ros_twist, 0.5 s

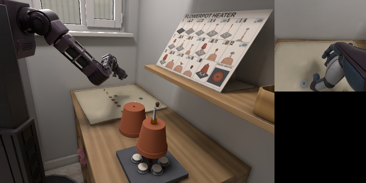R 514 -405 956, 54 23 -81, 17 -97 -16, 28, tips 13 12 90, 13 67 91, 5 37 62, -8 33 55, -18 33 50. Base. Camera -659 -603 1319, 93 5 -37, 7 -100 5

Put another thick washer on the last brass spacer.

twist: {linear: {x: 0.001, y: 0.000, z: -0.033}, angular: {x: 0.00, y: 0.00, z: 0.00}}
gripper: {position: 0.028}
thumb: {thumb_x: 0.000, thumb_y: 0.000, thumb_z: 0.000}
index: {index_x: 0.000, index_y: 0.000, index_z: 0.000}
middle: {middle_x: 0.000, middle_y: 0.000, middle_z: 0.000}
ring: {ring_x: 0.000, ring_y: 0.000, ring_z: 0.000}
little: {little_x: 0.000, little_y: 0.000, little_z: 0.000}
cmd_vel: {linear: {x: 0.000, y: 0.000}, angular: {z: 0.000}}
